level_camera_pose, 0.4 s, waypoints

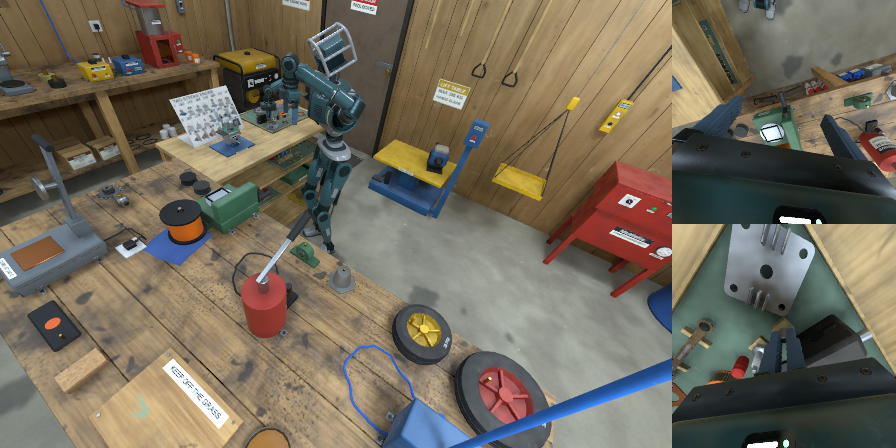R -407 980 2121, -1 100 1, -89 -1 -45, 8. L -139 535 1207, -1 100 0, 42 0 -91, 110. Base. Camera 1887, 8 69 72, 99 -12 0
R398745780499600501411499455008 L465634552499600500542500409110 B500500500

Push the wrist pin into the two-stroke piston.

R397724780500600501411500454000
